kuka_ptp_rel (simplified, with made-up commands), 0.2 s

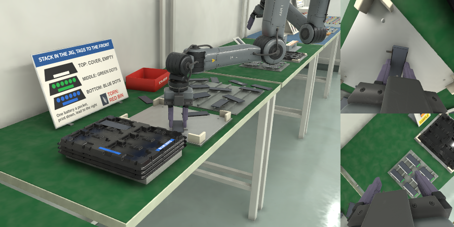R joints -2 0 28 124 2 -94 -2, 427 -459 228, 41 -23 -88, -46 -89 2, 94. L joints -2 -2 54 94 33 -91 42, 222 568 13, 0 0 -100, 78 62 0, 37. Torso joints 550. Base. Camera -451 1488 481, 57 -74 -36, -79 -61 1

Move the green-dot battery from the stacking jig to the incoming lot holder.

R: PTP_REL {A1 -0.05, A2 -0.02, A3 -0.02, A4 0.03, A5 0.00, A6 0.02, A7 0.02}
L: PTP_REL {A1 -0.72, A2 0.43, A3 -0.75, A4 1.34, A5 0.39, A6 -1.48, A7 0.40}
L: GRIP(26.7)
